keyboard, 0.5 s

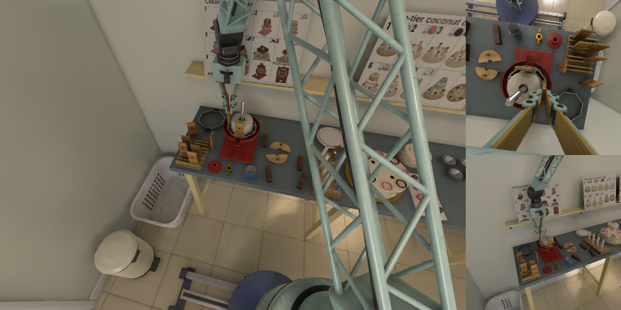R -16 634 747, 0 100 0, -97 0 23, 9. Base. Camera 844, 0 81 59, 100 0 0

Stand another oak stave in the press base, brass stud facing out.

> f10 w1 x9
